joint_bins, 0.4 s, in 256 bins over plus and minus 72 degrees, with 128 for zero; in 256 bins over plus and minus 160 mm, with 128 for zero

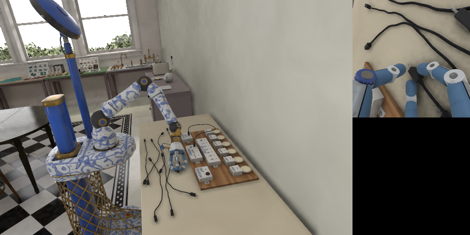R joints -20 56 -35 109 -38 33 -49, 459 -246 20, -12 -74 -66, 11 65 -75, 22, tips 0 -18 146, 16 9 147, -17 9 146. Torso joints 568. Base. Camera 347 -1290 750, 12 92 -38, 98 -16 -9

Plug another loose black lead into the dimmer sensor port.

129 131 129 127 128 127 129 15 128 132 128 124 126 128 132 126 128 128 128 128 128
